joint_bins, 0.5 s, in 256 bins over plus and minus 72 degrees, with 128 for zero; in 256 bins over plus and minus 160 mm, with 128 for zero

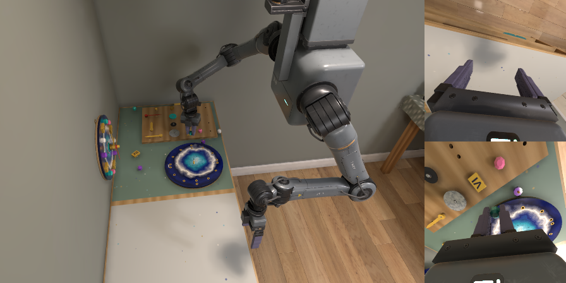R joints 28 48 -50 89 -75 -36 46, 402 -317 84, 0 0 -100, -92 40 0, 21. L joints -37 10 6 134 11 -93 -5, 246 348 171, 9 18 -98, -8 98 18, 94. Torso joints 777. Base. Camera 499 887 1233, -12 -69 -71, -99 15 3

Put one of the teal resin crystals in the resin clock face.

156 97 107 91 129 131 68 0 128 128 128 128 128 128 128 255 128 128 128 128
